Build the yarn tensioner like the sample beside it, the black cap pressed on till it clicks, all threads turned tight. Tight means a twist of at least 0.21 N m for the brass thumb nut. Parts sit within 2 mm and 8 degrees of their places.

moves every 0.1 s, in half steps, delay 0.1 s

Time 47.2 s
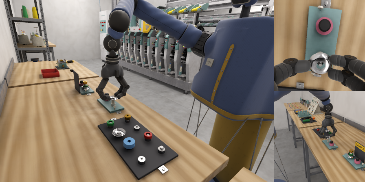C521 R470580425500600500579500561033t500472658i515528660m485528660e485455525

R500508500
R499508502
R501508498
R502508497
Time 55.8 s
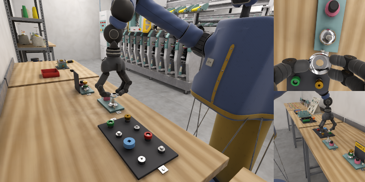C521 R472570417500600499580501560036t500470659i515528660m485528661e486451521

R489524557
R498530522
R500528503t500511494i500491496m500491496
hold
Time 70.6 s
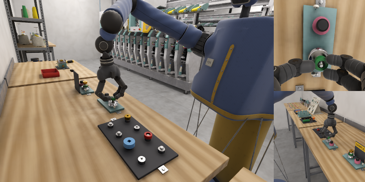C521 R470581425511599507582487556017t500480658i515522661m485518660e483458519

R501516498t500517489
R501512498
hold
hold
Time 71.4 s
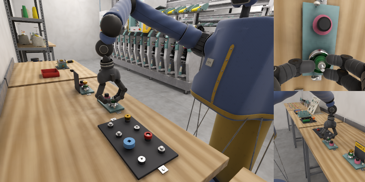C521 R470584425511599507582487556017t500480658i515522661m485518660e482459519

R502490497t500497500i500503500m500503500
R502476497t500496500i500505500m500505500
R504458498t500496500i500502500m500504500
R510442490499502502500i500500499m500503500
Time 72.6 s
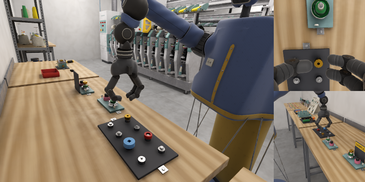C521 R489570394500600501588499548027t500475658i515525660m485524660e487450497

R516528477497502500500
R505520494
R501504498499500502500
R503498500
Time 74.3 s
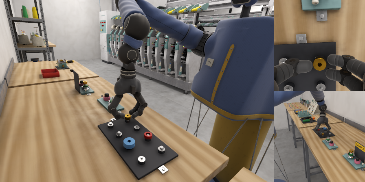C521 R490586391501600500588499547027t500475658i515525660m485524660e482461492

hold
Rt500505500i500495500m500495500
Rt500498500i500495500m500494500
Rt500499499i500499499m500499499
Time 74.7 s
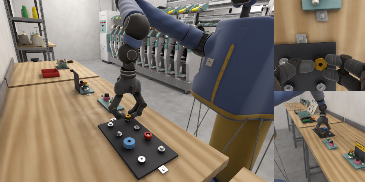C521 R490586391501600500588499547018t500478659i515520661m485518661e482461492

Rt500505496i500495497m500496497
Rt500512494i500492496m500493496
Rt500510495i500493497
R503494500t500511495i500491496m500492496
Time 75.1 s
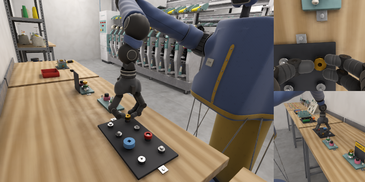C521 R490586391501600500588500547017t500479658i515519660m485518660e482461492

R503482500i500491495m500491495
R501464498t500512495i500489495m500489495
R502448501t500512494e514468508
R499440507500498500500
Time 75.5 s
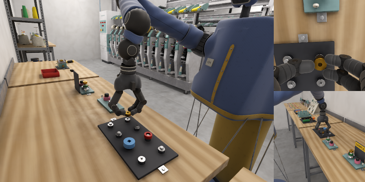C521 R490579391501600500588500547016t500480658i515519661m485518661e484456494

R485440526500496500500i500488494
R469448552502494501500t500514493i500487493m500487493
R459464572502494501500t500516491i500485492m500486492
R456480580500492500500m500485492e501490580
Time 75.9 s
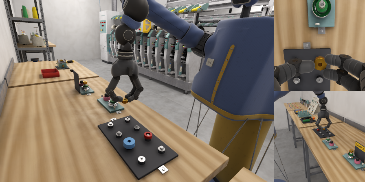C521 R484568402500600500586500551016t500480659i515519661m485518661e486450506

R452492582500492500500e503494578
R453496580502494501500
R459504572502494501500t500513493i500487493m500488493
R466510560t500511494i500488494m500489494
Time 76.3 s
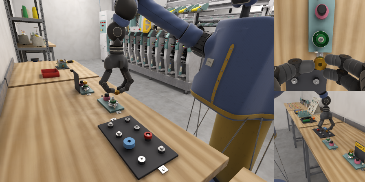C521 R474568420500600500583501555016t500480659i515519661m485518661e487450524

R480520535
R492526514
R500518500
hold
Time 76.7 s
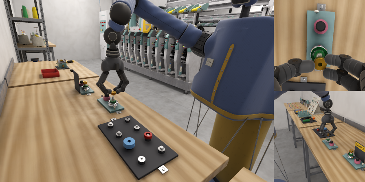C521 R470573425500600500583500556016t500480659i515519661m485518661e486453527

hold
R503496500500498500500
hold
hold
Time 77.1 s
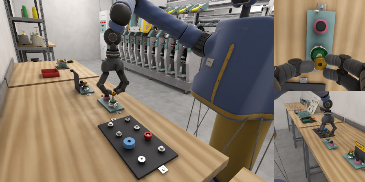C521 R471573425500600500583500556016t500480659i515519661m485518661e486453528

R500502497
R498506499
R500508500
R501506498e498502499
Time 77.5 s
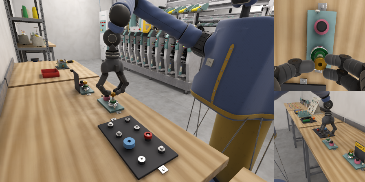C521 R470575425500600500583500556016t500480659i515519661m485518661e485454527

R503502500
hold
hold
R501500498
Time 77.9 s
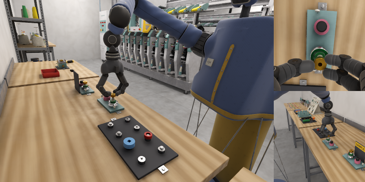C521 R470575425500600500583500556016t500480659i515519661m485518661e486453527

R501502498
R501504498
R504502498500506500500
R504500498500530500500
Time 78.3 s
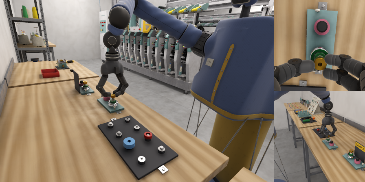C521 R470576425500600500584500555016t500479659i515519661m485518661e485454527

R503498500500556500500t500513494i500487492m500488493
R503498500502578501500t500514492i500485491m500486492e491522505
R503500500502590501500t500516491i500484490m500485491
R503500500500594500500e489524507
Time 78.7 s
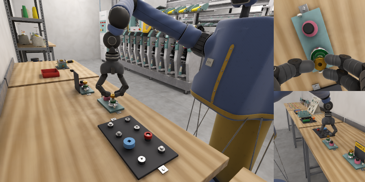C521 R470576425499600500600501503016t500479659i515519661m485518660e484458528

R504498498500596500500
R504498498500596500500t500516492
R504498498500594500500e491526505
R506500499500594500500
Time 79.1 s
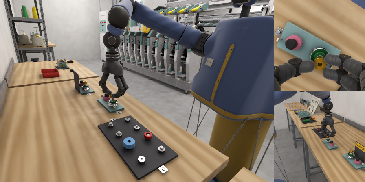C521 R470576426500600500576500435016t500479659i515519661m485518661e482463529

R506500499500594500500e492524504
R504500498500596500500
R505500496500596500500
R505500496500594500500e492522504
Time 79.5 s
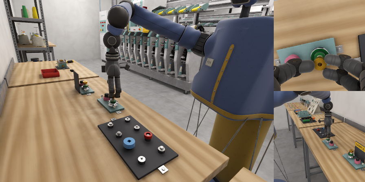C521 R470576426500600500522500403016t500479659i515519661m485518660e481466530

R505500496500592500500e504490498
R505500496499588502500e507482498
R505500496499590502500
R505500496500592500500e492520504
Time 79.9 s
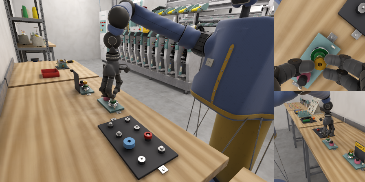C521 R470577426499600500447500415016t500479659i515519661m485518660e481466530

R505500496500586500500e497506500
R504500495500570500500e508478496
R504498495499548502500e512470494
R504498495499522502500
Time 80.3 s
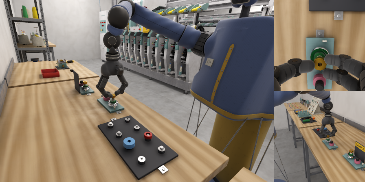C521 R470577426500600500411500455016t500479659i515519661m485518661e482463529

hold
hold
R501498498500500500500
hold
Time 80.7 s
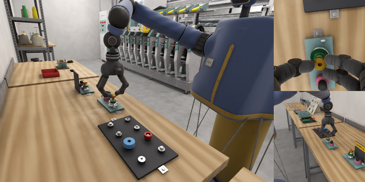C521 R470577426500600500410500457016t500479659i515519661m485518660e482462529

hold
hold
R503498500500500500500
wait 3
R502498497500488503500t500512494i500488493m500488494e506482495
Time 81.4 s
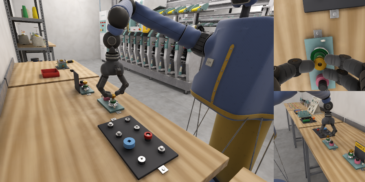C521 R470577426500600500409500457016t500479659i515519661m485518660e482462530

R504500495500476503500t500504498i500496498m500496498e514462488
R504500495500458500500t500499500i500501500m500501500
R502500497500438500500t500498500i500502500m500502500e508482496
R502500497500420500500t500496500i500504500m500504500
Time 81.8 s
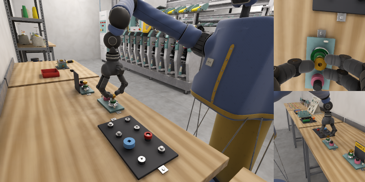C521 R470577426500600500427500432018t500478658i515520661m485519661e485455527

R501498498500410500500t500496501i500504500m500504500e509480495
R501498498500410500500
R503496500500412500500e502498501
R503496500500412500500t500500499m500501500
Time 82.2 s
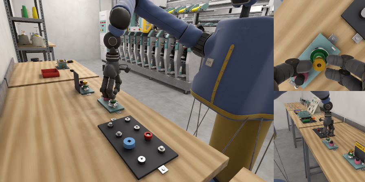C521 R470577425499600500487500401025t500475659i515523661m485522661e486452526

R500498500500410500500t500501500
R501498498500408500500e507482491
R502498497501408498500i500499499
R502496497500408500500e511478489
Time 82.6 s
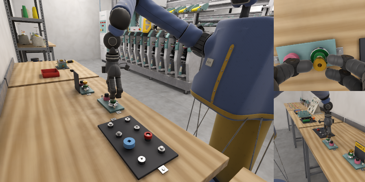C521 R470577425500600500554500416025t500476659i515523660m485523661e488448525

R503496500500408500500
R503496500500406500500e511478489
R501496498500404500500
R501498498500402500500e512478484
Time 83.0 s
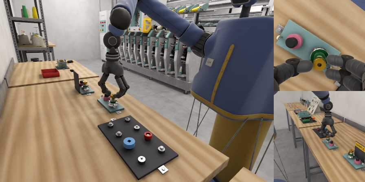C521 R470577425500600500596500473025t500476659i515523660m485523661e491442522

R502498497500402500500
R504496498500404500500e515478484
R504498498500402500500
R501496498500402500500e515476484
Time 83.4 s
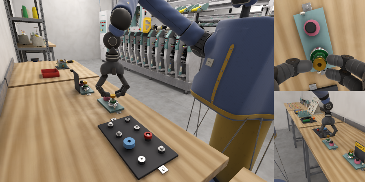C521 R470577425500600500589500547025t500476659i515523660m485523661e495437519

R503498500500404500500
R504496498500402500500e515476481
R504498498500402500500
R501498498500404500500e518478481
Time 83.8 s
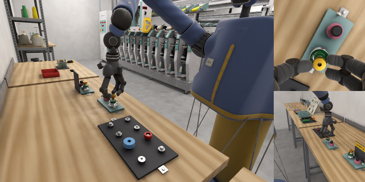C521 R470577425500600500542500591025t500476659i515523660m485523661e498432515

R501498498500402500500
R503496500500404500500e519478479
R503496500500404500500
R504496498500404500500e518478476
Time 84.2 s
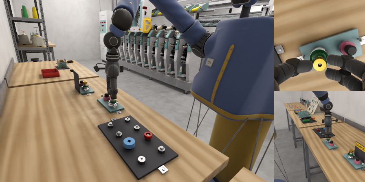C521 R470577425499600500460499591024t500476659i515523660m485523661e504425509

R503498500501404498500
R503498500501402498500e520478475
R503498500498404499500
R503496500500418500500e504498495
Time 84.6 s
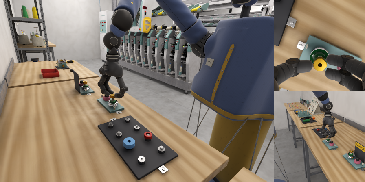C521 R470577425500600500408500540024t500476659i515523660m485523661e509419504

R503496500500438500500e482518516
R502498501500464500500e478522518
R501498498500486500500
hold
